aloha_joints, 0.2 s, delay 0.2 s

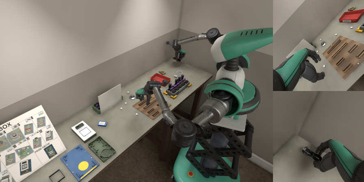R joints -54 128 28 69 87 -78 120, 514 -577 64, 0 0 -100, -32 -95 0, 27, tips 15 27 124, 24 69 125, 6 69 126, -10 42 56, -22 42 51. L joints 88 75 -77 123 77 -60 22, 482 214 147, -2 0 -100, -88 47 2, 42, tips 15 -18 125, 24 -75 125, 6 -75 126, -10 -40 66, -22 -39 59. Torso joints 218. Base. Camera 79 1049 964, 38 -69 -62, -88 -48 0
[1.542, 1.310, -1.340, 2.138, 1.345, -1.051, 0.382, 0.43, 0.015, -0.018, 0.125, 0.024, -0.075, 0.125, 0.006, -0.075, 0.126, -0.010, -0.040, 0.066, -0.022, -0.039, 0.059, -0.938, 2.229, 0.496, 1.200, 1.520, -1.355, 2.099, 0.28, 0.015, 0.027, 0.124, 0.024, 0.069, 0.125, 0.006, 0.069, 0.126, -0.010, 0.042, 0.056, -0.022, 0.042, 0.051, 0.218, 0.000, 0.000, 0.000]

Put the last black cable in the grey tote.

[1.659, 0.909, -1.335, 1.885, 1.321, -1.496, 0.853, 0.31, 0.015, -0.023, 0.125, 0.024, -0.070, 0.125, 0.006, -0.070, 0.126, -0.010, -0.040, 0.066, -0.021, -0.039, 0.059, -0.743, 2.206, 0.473, 1.526, 1.401, -1.379, 2.161, 0.13, 0.015, 0.044, 0.120, 0.023, 0.061, 0.124, 0.006, 0.059, 0.123, -0.011, 0.042, 0.056, -0.022, 0.042, 0.051, 0.218, 0.000, 0.000, 0.000]
